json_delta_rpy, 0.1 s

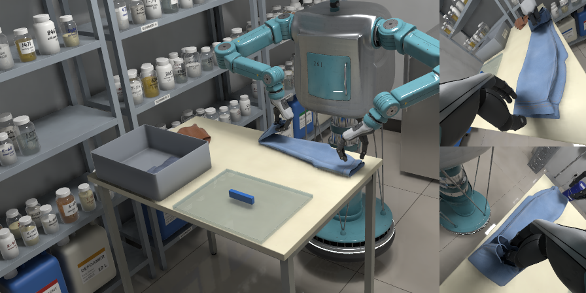R 372 -102 74, -1 -49 -87, 1 87 -49, 0, tips 15 44 122, 21 56 125, 4 53 124. L 457 274 68, 0 0 -100, -54 84 0, 42, tips 15 -19 124, 21 -75 125, 4 -76 126. Base. Camera 1941 1020 953, -66 -61 -44, -63 76 -12

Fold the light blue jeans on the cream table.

{"right": {"position": {"x": -0.3, "y": 4.0, "z": -3.0}, "rotation": {"roll": -1.0, "pitch": 0.2, "yaw": -0.1}}, "left": {"position": {"x": -0.5, "y": 0.7, "z": -1.6}, "rotation": {"roll": -0.1, "pitch": 0.0, "yaw": -3.5}, "grip": 0.45, "index": {"index_x": 0.0, "index_y": -1.1, "index_z": 0.0}}}
